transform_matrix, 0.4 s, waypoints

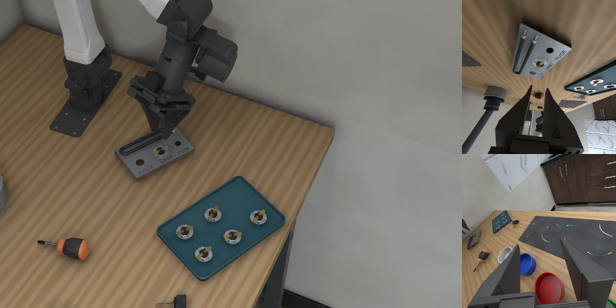R 299 -353 110, 72 60 -36, 55 -80 -24, 75. L 266 220 77, -18 -57 -80, 94 -33 3, 26. Camera 669 -586 1088, -20 61 -77, 94 35 3
right matrix: 0.433 0.546 0.717 0.299 0.023 -0.802 0.597 -0.353 0.901 -0.242 -0.360 0.110; gripper: 0.075
left matrix: 0.283 0.943 -0.177 0.266 0.748 -0.332 -0.575 0.220 -0.601 0.030 -0.799 0.077; gripper: 0.026

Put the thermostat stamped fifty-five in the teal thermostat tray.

left matrix: 0.294 0.935 -0.197 0.262 0.739 -0.353 -0.574 0.220 -0.606 0.024 -0.795 0.070
